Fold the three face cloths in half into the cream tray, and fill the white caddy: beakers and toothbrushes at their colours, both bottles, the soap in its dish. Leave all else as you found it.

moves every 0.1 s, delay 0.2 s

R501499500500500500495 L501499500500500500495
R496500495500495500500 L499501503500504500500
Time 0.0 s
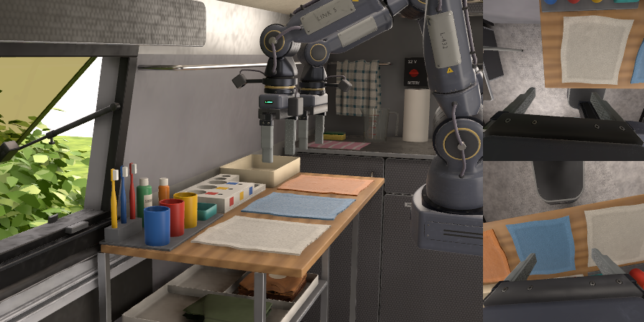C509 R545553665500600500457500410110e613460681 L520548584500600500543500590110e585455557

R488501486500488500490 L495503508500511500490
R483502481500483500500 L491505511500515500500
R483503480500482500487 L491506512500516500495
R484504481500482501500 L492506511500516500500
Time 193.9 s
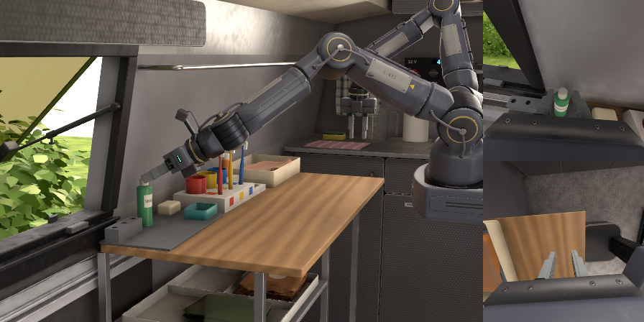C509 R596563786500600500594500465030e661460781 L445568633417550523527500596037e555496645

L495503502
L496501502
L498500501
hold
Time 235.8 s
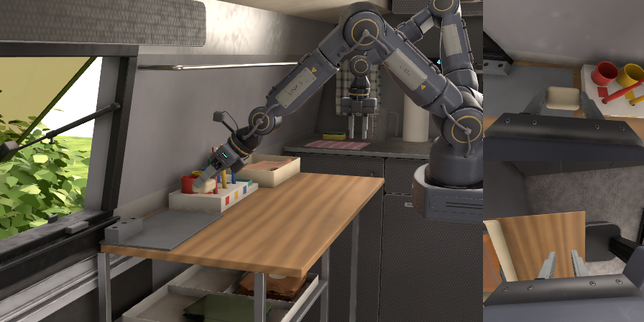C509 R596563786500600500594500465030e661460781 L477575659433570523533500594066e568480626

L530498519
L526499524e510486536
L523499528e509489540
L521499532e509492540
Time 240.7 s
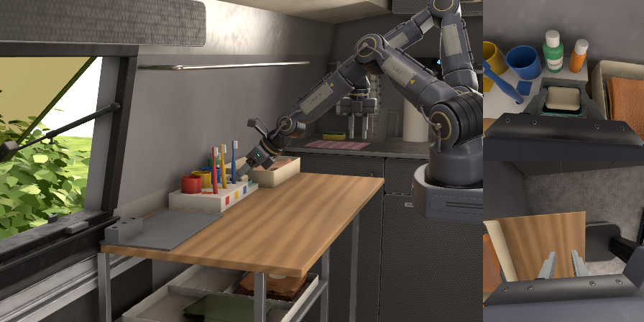C509 R596563786500600500594500465030e661460781 L497588742433571522531500595066e592495708

L500499499500500500510
L500499499500500500506
hold
hold
hold
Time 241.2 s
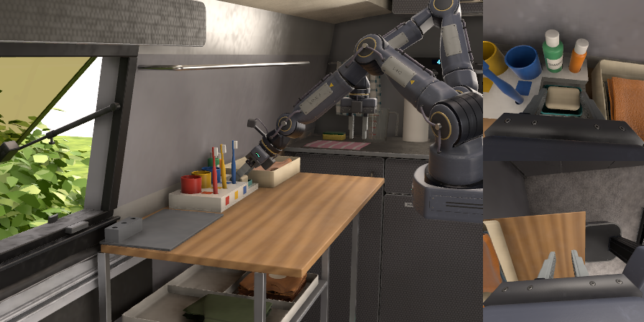C509 R596563786500600500594500465030e661460781 L497588742433571522531500595066e592495708

hold
hold
hold
L508492496
L515484494
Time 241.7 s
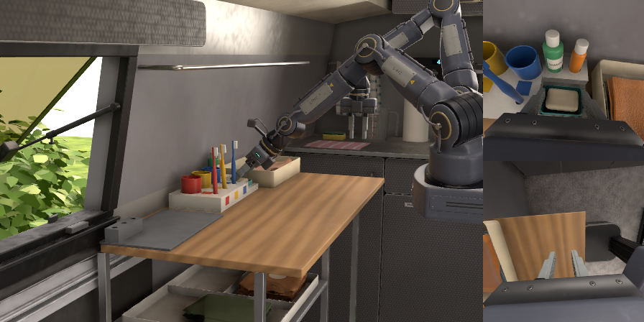C509 R596563786500600500594500465030e661460781 L497588742433571522531500595072e592495708

L520478493
R501499499500500500515 L522477492500500500504
L523478491
R500499499500500500530 L525478490500500500507
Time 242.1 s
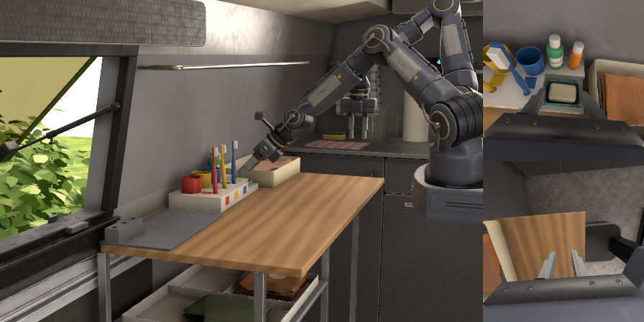C509 R596563786500600500594500466030e661460781 L504581740433571522531500595072e597489707

L527477489
R501499498500500500525 L528477489500500500504
L529478489
R500499499501500500516 L529478488500499500504
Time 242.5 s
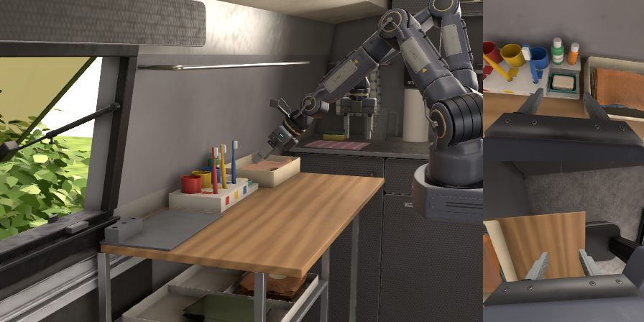C509 R596563786500600500594500466067e661460781 L515572736433571523532500595083e607478703

L527479489
L524481490500500500503
L521484491
L517488493
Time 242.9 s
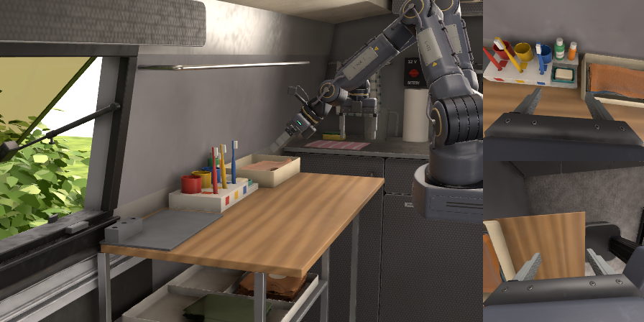C509 R596563786500600500594500465090e660460781 L527562731433571522531500595090e620470699

L510493496
hold
hold
hold
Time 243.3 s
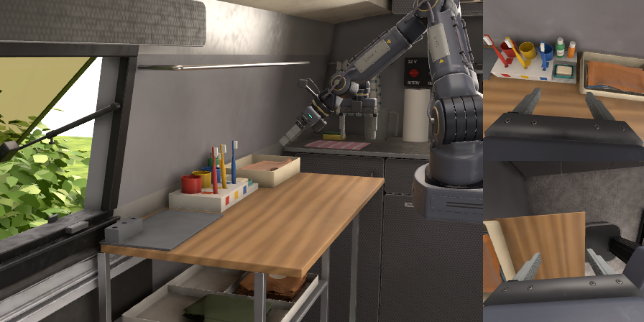C509 R596563786500600500594500466090e660461781 L533558729433571522531500595090e628466695

hold
R501499498
hold
R501499498
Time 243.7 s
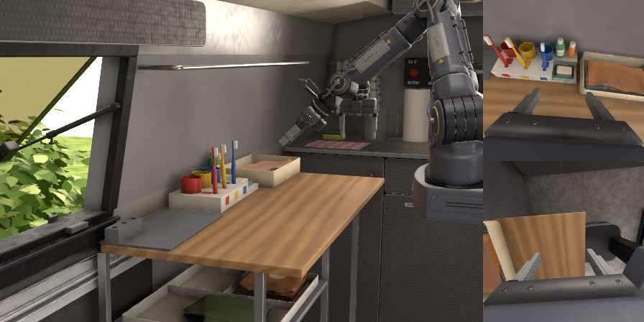C509 R596563786500600500594500466090e660461781 L533558729433571522531500595090e628466695

hold
hold
hold
hold
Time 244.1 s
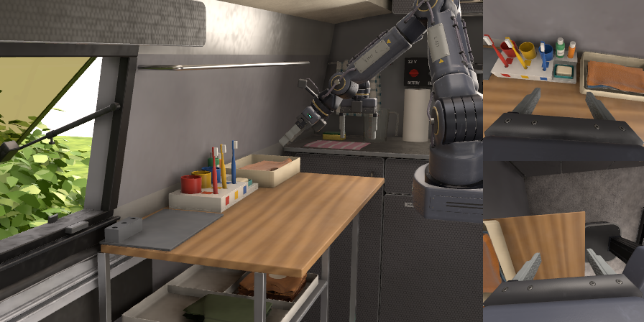C509 R596563786500600500594500466090e660460781 L533558729433571522531500595090e628466695

done
